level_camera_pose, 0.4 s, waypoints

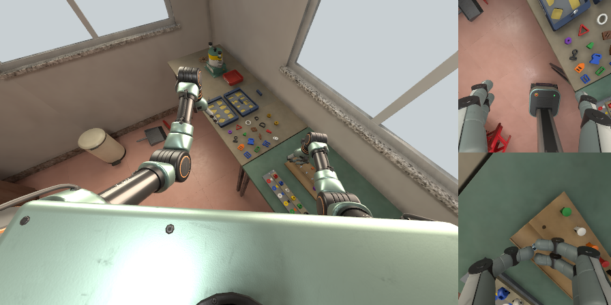R 380 806 362, 0 100 1, 99 0 -10, 0, tips 0 -10 129, 12 9 130, -12 6 130. L -138 591 487, 0 100 0, 100 0 -5, 126, tips 0 75 145, 12 -74 147, -12 -74 147. Base. Camera 852, 0 88 47, 100 0 0
R595701341500600501599500490000t500500500i500500500m500500500 L466648372500600500600500495126t500500500i500500500m500500500 B500500500

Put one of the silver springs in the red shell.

R575701326500600500600500490000t500501500i500499500 L465648372500600500600500495126
